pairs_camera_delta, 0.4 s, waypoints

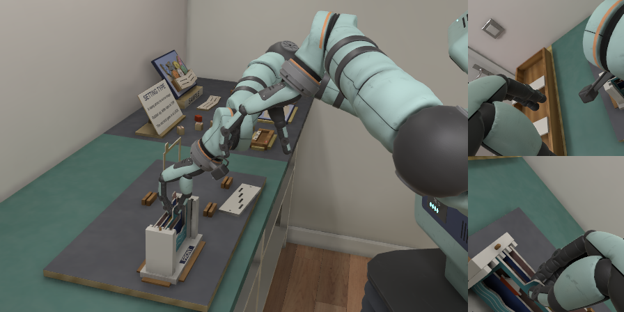R -115 103 965, -8 92 39, -98 -15 15, 0, tips 13 34 104, 18 47 105, 3 46 105. L 36 -12 786, -6 92 39, 99 -1 16, 81, tips 13 10 103, 18 -89 104, 3 -90 105. Base. Camera 622, 6 -92 -39

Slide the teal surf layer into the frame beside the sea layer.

R: position x=-3 y=-54 z=+11 grip=+5 thumb thumb_x=+0 thumb_y=-3 thumb_z=+0 index index_x=+0 index_y=+3 index_z=+0 middle middle_x=+0 middle_y=+3 middle_z=+0 | L: position x=+0 y=+0 z=+0 | base forward=+0 left=+0 turn_left=+0.0
